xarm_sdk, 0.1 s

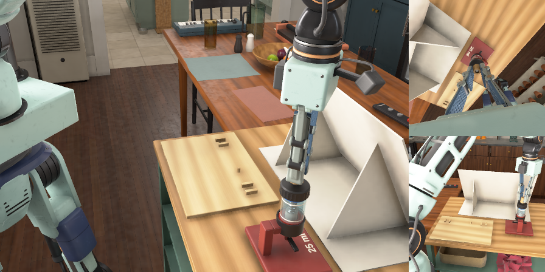R 624 123 192, -1 0 -100, 7 -100 0, 19. Base. Camera 770 -431 566, -43 75 -50, 87 50 1
arm.set_servo_cartesian([624.1, 122.8, 192.0, -180.0, 0.5, 3.8])
arm.set_gripper_position(120)
base.move(0.0, 0.0, 0.0)

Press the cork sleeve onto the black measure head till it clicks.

arm.set_servo_cartesian([624.1, 122.8, 181.0, -179.9, 0.3, 3.8])
arm.set_gripper_position(62)
base.move(0.0, 0.1, 0.0)
